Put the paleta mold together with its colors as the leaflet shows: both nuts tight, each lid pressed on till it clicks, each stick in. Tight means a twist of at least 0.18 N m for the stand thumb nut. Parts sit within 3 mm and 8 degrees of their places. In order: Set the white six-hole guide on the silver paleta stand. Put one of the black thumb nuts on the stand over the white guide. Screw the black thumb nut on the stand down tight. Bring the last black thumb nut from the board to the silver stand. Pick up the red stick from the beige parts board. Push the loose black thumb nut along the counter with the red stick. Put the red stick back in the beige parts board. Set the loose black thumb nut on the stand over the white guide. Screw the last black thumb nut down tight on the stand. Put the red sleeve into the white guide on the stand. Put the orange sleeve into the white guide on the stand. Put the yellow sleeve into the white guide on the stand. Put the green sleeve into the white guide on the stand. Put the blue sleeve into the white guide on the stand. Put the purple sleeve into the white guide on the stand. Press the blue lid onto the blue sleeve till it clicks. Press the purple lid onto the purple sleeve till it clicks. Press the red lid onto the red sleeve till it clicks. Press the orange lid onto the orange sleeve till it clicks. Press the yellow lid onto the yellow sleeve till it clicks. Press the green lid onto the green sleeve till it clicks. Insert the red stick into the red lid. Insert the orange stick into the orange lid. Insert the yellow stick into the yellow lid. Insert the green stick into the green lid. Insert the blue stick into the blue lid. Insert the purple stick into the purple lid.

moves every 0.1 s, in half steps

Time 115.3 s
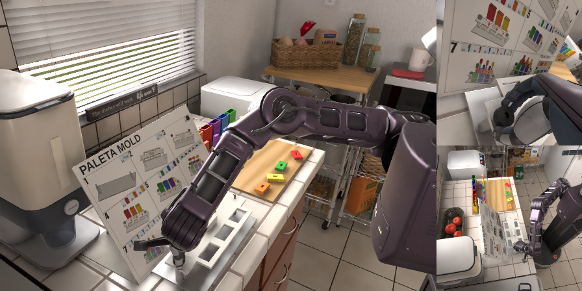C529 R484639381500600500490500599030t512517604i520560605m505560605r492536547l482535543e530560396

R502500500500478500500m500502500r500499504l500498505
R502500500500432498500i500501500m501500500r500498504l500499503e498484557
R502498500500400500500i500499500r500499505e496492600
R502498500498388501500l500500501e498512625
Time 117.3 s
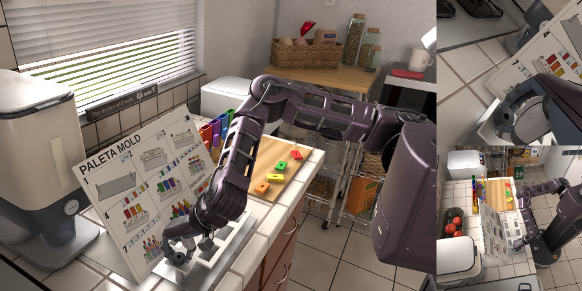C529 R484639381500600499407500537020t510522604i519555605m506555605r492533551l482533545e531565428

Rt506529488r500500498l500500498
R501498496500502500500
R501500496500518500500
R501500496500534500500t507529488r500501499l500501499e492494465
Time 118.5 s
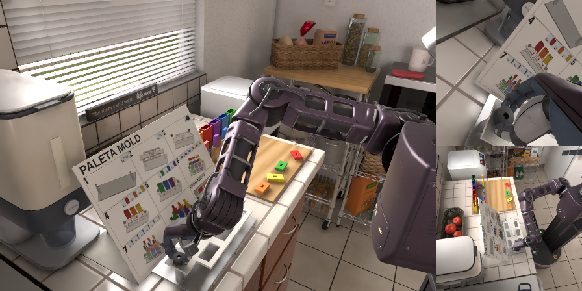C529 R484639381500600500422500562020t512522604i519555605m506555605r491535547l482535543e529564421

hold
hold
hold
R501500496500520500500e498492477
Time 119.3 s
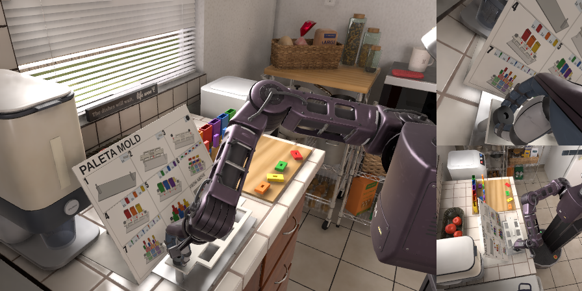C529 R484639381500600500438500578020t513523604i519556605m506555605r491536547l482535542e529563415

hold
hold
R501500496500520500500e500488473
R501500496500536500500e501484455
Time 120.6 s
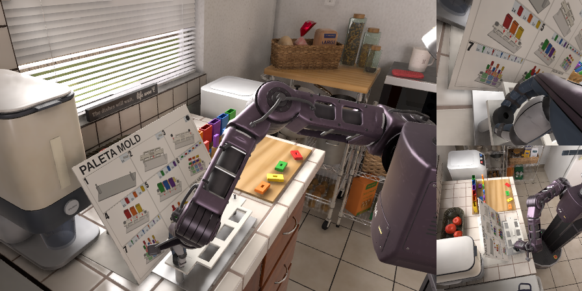C529 R484639381500600500467500594020t512523604i519556605m506555605r491536547l482535542e529560403

hold
hold
R500500498500520500500e502498474
R502500499500536500500e505496456
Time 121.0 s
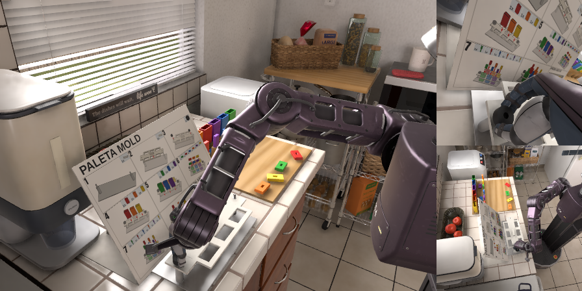C529 R484639381500600499473501596020t512523604i519556605m506555605r491536547l482535542e529560401

R501498496500528500500
hold
hold
R502500499500500500500t503521493i499489497m499488495
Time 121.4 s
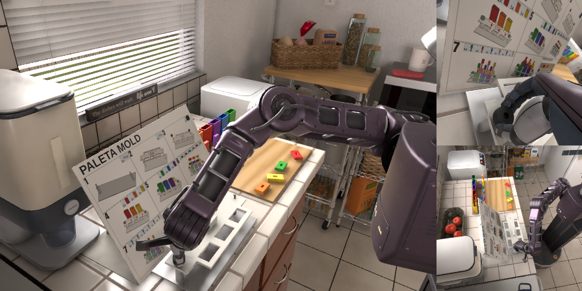C529 R484639381500600500485500599021t512523604i520556605m506555605r491536547l482535542e530560397

Rt501508498i500496499m499496498
Rt500499500i500501500m500501500
R500500498500502500500t500497500i500503500m500503500
Rt500496500i499505500m501504500
R502500499500494500500
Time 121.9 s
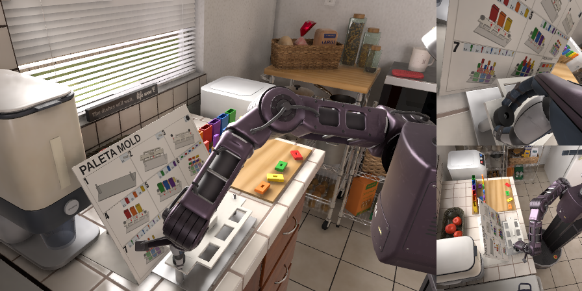C529 R484640381500600499486501599028t512519604i519560605m506559605r491536547l482535542e530560397

R502500500500456500500t500497500i500501500m500503500e499486535
R502498500500414500500t500499500r500500501l500499501e497490580
R504498501500390500500r500498505l500498504e497506613
R502498500500386502500r500499504l501497504e502524624
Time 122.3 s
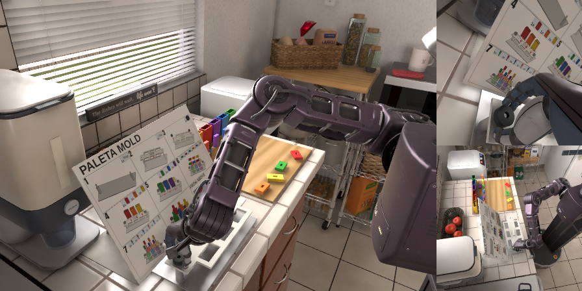C529 R484639381501600500432501574031t512517604i520560605m506561605r491534550l481534545e529559410

R500498500498384501500i500501501r500499506l501499505
R500498498498392501500t501504501i500496501m499495500r500500505l501500504e519518606
R502498499500430502500i500495500l500500503
R502500499t500504500i500493499m500495499r500500502
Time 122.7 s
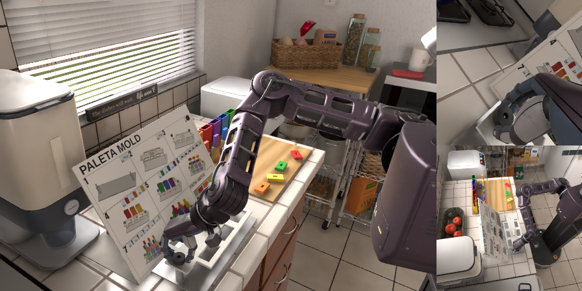C529 R484639381500600500402500521025t513520605i520558606m505557605r492534555l482533550e532563430

R500500498500494500500t500505500i500497499m500495500
Rt500501500m500495500
R502500499t501511497i499494498m500496498r500500499
R502500499500500500500t502521493i499489497m500492496r500500497l501500498
R503500497t502523492i499488497m500491496e500508506
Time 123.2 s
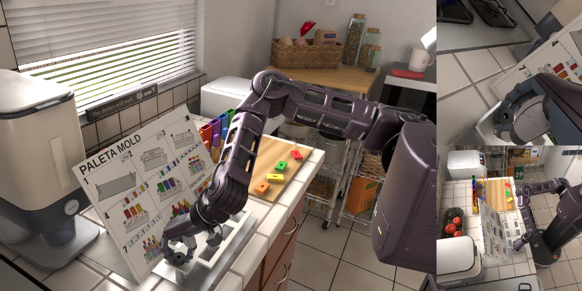C529 R484639381500600500402500520021t512522604i520556605m505556605r492534554l482532549e532563431

R503500497500502500500m500490496e500514508
R501500496500516500500r500500498l501500498e495516495
R499500496500528500500t503521493i498488496r500500498
R499500496500522500500r500500498l500500498
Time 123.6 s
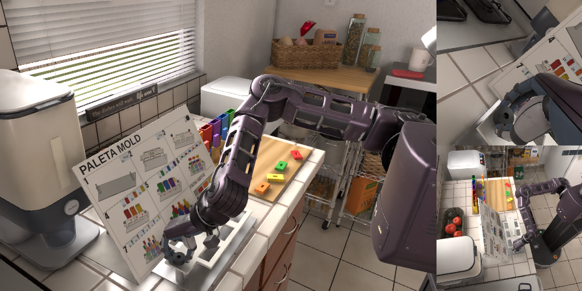C529 R484639381500600499404500530020t511523604i521555605m506556605r492534552l483533547e531565430

Rt504523492m499489496r500500498l500500498
Rt506526490i497487496m499487495r500500498
Rt506529488i497486495m499486494r500500498l500501498
Rt506527489m499487494r500501498
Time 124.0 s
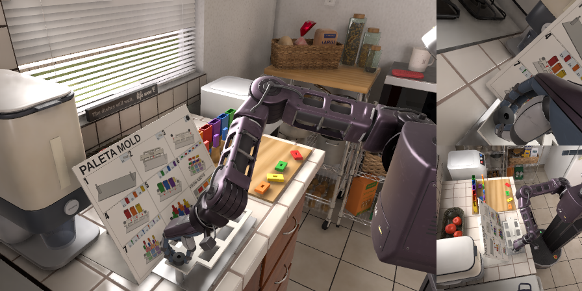C529 R484639381500600499406500533020t512523604i520555605m505555605r492534549l482533545e531566430

R500498498500510500500t506530487i498485495m499486494
R500500498500530500500l500501499e494486467
R500500498500534500500r500501499
Re496486474
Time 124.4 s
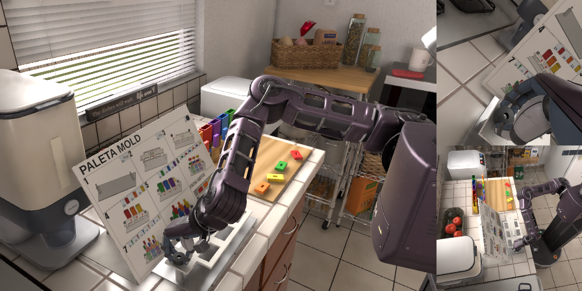C529 R484639381500600499412500547019t513523604i521555605m504555605r492535548l482534543e530564425

hold
hold
hold
R500498498500520498500t504526489i497486495m501488495r499501499l500501500e496496476
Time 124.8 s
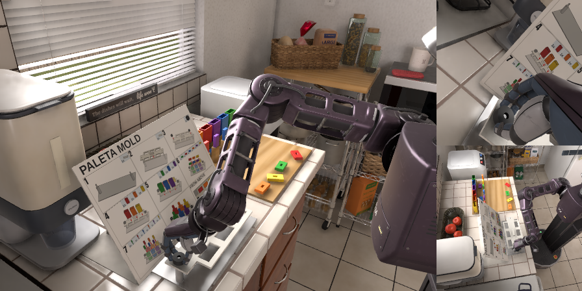C529 R484639381500600499413500549019t513523604i521555605m504555605r492535547l482534543e530563424

R500498498500536498500t504528488i497485495m501487494e493508471
R501500496502530500500t504530487i497484494
hold
hold
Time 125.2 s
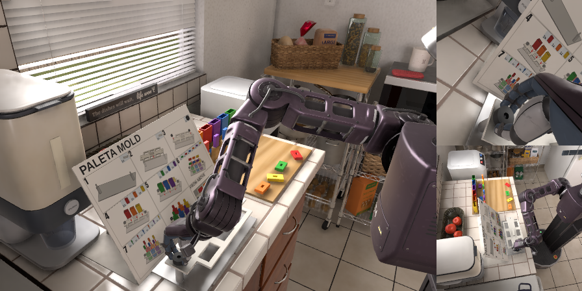C529 R484639381500600500423500564019t512523604i521555605m505555605r491536547l482535543e529564420

hold
R500498498500520500500t504522492i498488496m499490496
R500498498500536500500t504521493e497496470
R500498498500528500500
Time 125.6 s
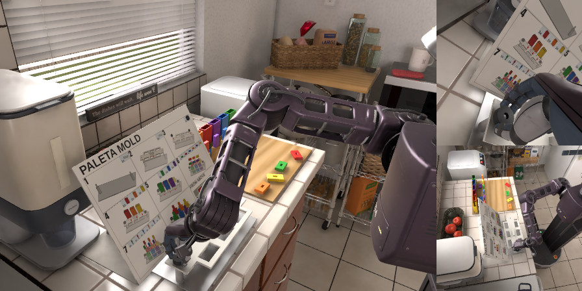C529 R484639381500600500431501573020t513523604i521555605m505555605r491536547l482535543e529564417

Rt504523492i497488496
R502500499500502500500t505526490i497486496m500488495
Rt505528489i497486495
Ri498485495
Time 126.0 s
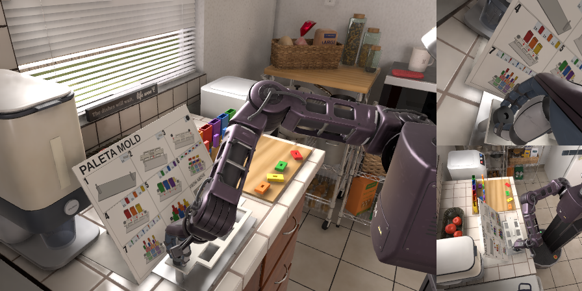C529 R484639381500600500435500576020t514523604i520555605m504555605r491536547l482535543e529564416

R500498498500510500500e500490484
R500498498500530500500e500484461
R500498498500534500500e501482457
Rt503530487i497484494m500487494
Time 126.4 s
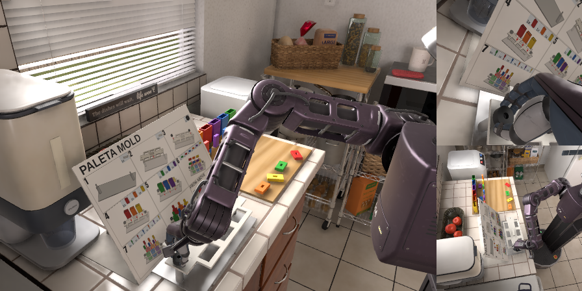C529 R484639381500600500448500585020t514523604i520555605m504555605r491536547l482535543e529562410

hold
hold
R502500499500520500500t503522492i498488496m501491496e500496475
R502500499500536500500e502492457
